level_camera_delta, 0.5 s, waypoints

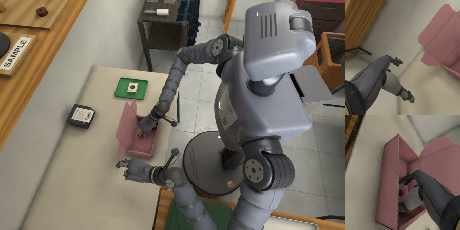R -188 1004 389, -26 94 22, -64 0 -77, 65, tips 15 6 125, 24 87 125, 6 87 125, -10 40 64, -21 39 58. L -196 776 118, -50 87 -6, 81 44 -38, 96, tips 15 12 123, 24 -105 124, 6 -106 125, -9 -40 67, -21 -39 60. Base. Camera 1031, -4 90 43, 100 4 0

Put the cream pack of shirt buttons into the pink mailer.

R510433482489537493501t500499500i500500500m500500500r500500501l500500501 Lt500500500i499500500m500500500r500500500l500500500
